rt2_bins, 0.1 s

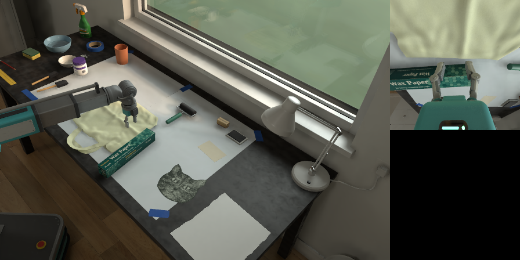R 663 379 82, 1 0 -100, 62 78 1, 39. Camera 921 -892 1196, 3 74 -67, 100 0 4

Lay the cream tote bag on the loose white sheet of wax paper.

0 127 146 128 128 128 126 114
